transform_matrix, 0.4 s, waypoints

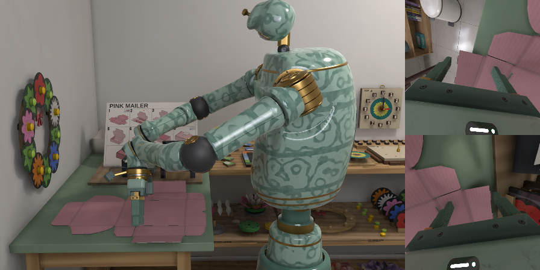R 510 -193 57, -1 -36 -93, 1 -93 36, 91. L 506 195 57, -1 37 -93, 1 -93 -37, 92. Base. Camera 315 1429 600, 0 -97 -22, -100 0 -1
right matrix: 1.000 0.011 -0.012 0.510 0.006 -0.931 -0.364 -0.193 -0.015 0.364 -0.931 0.057; gripper: 0.091
left matrix: 1.000 0.010 -0.015 0.506 0.014 -0.929 0.370 0.195 -0.010 -0.370 -0.929 0.057; gripper: 0.092
base: 0.000 0.000 0.000

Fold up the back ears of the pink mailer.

right matrix: 1.000 0.007 -0.008 0.557 0.007 -0.997 -0.072 -0.155 -0.009 0.072 -0.997 0.044
left matrix: 1.000 0.012 -0.013 0.553 0.013 -0.997 0.072 0.157 -0.012 -0.072 -0.997 0.044
